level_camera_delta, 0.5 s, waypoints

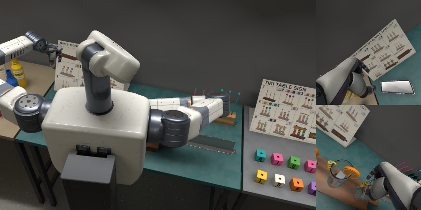R 4 1117 1005, 0 100 1, 25 -1 97, 15, tips 15 25 124, 15 67 125, 6 45 70, -10 41 62, -22 39 57. L -438 967 1222, 0 100 0, -24 0 -97, 27, tips 15 -18 124, 15 -76 126, 7 -44 74, -10 -40 66, -21 -39 59. Base. Camera 1281, 5 71 70, 100 -7 0

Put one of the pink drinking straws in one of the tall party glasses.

R511439508500498500498t500501500i500500500m500500503r500500503l501500502 L500500500500500500499t500500500i500499500m500500499r500500500l500500500
